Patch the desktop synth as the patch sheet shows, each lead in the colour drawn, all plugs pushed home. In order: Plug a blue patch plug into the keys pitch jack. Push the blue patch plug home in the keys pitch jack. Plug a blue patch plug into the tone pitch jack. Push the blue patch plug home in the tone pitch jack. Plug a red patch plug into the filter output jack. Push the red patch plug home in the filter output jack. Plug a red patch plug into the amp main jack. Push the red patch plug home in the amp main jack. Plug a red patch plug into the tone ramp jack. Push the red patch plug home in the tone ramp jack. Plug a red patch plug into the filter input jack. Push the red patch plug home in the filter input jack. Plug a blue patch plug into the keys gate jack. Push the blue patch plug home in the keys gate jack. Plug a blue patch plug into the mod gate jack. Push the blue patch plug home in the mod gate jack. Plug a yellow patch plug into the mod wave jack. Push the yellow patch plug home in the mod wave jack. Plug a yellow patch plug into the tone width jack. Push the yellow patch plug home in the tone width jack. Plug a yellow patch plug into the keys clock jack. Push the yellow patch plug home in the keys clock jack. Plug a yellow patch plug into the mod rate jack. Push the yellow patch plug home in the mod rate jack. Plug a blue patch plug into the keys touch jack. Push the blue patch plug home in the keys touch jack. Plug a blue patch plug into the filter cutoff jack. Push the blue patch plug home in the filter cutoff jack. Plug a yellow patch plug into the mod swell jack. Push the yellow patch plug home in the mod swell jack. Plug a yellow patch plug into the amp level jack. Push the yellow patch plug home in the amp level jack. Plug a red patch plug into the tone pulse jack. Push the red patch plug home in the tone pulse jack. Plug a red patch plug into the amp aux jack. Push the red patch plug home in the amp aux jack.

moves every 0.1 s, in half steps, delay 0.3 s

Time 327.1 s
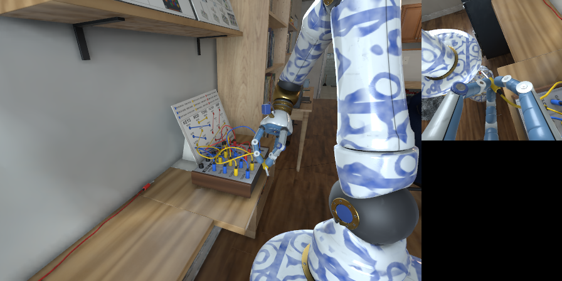C523 R540567381462577449458534584010t500490646i513506646m486506646e558476345

R558500612543480522500
R556502611544478521500
R558502612545478518500
R556500611545480518500
R554500610546480517500
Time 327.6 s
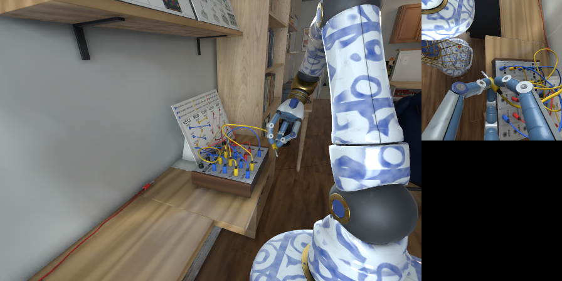C523 R555567411452582470438492578010t500490646i513506646m486506646e563484360

R550502609548480516500
R528504597547482514500
R498504585548482513500
R459506568547482511500
R423508550543484509500
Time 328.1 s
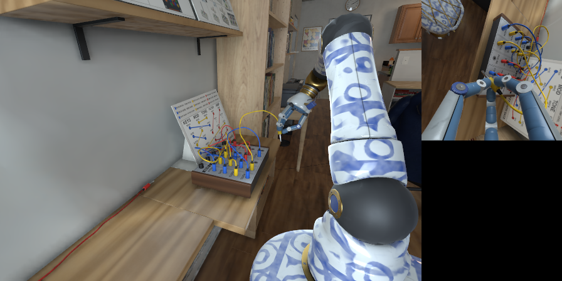C523 R569567441442581493428454552010t500490646i513506646m486506646e575496374

R410518538532490505500
R417530527522494503500
R441540518514496502500
R467548510
R487544505
